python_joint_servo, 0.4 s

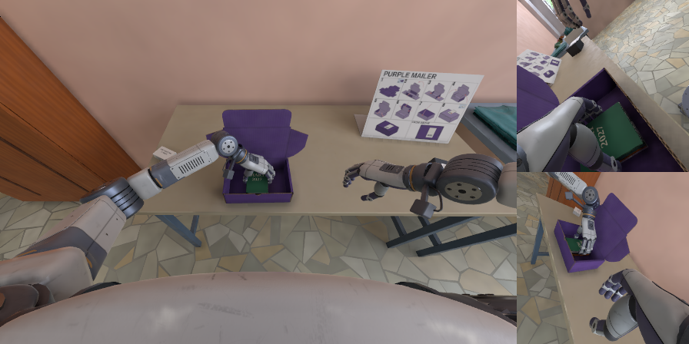R joints 1 112 -28 137 82 -14 6, 377 -290 956, 6 6 -100, 76 64 9, 43, tips 15 18 124, 21 76 125, 4 76 126, -12 77 121, -27 78 109. L joints 50 27 -66 90 78 -63 -39, 497 2 821, 0 0 -100, 0 100 0, 80, tips 14 3 125, 21 -91 126, 4 -92 125, -13 -92 121, -27 -88 109. Torso joints 701. Base. Head 0 54. Camera 123 0 1402, 58 0 -81, 0 -100 0
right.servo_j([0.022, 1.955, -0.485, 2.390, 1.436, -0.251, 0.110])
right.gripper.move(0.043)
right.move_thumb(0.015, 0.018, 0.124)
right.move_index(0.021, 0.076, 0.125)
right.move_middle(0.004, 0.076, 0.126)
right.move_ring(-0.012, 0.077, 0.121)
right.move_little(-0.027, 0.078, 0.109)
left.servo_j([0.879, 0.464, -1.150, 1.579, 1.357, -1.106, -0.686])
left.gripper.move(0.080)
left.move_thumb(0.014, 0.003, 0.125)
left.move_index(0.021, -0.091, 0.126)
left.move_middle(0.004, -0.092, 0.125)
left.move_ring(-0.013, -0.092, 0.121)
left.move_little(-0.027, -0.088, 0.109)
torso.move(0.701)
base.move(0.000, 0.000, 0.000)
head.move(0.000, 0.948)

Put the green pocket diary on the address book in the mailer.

right.servo_j([0.021, 1.954, -0.484, 2.389, 1.437, -0.252, 0.109])
right.move_little(-0.027, 0.077, 0.109)
left.servo_j([0.864, 0.459, -1.154, 1.561, 1.351, -1.088, -0.706])
left.gripper.move(0.065)
left.move_thumb(0.015, -0.019, 0.127)
left.move_index(0.020, -0.079, 0.126)
left.move_middle(0.004, -0.085, 0.125)
left.move_ring(-0.013, -0.088, 0.122)
left.move_little(-0.027, -0.090, 0.109)
head.move(-0.003, 0.947)
